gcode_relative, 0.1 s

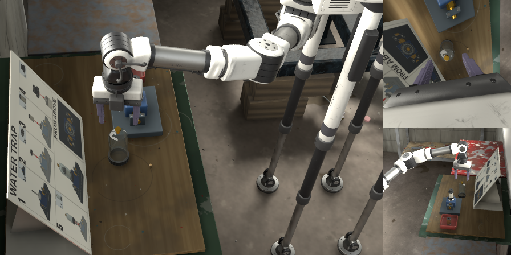R 762 352 162, -1 -1 -100, -99 11 1, 70. Base. Camera 768 1371 1338, -12 -64 -76, -99 9 7

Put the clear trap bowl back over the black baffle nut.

G91 G1 X0.5 Y-0.1 Z-1.2 A-0.2 B-0.3 C1.1 S70.5
